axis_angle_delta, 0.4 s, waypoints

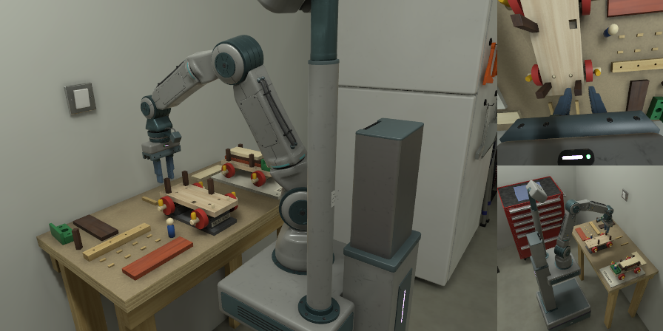R 520 73 136, 0 0 -100, 0 100 0, 32. Base. Camera -415 743 575, 62 -71 -35, -76 -64 -5

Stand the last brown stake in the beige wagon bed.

position: 1.6 7.8 2.2; rotation: 0.00 0.00 1.00 9.8
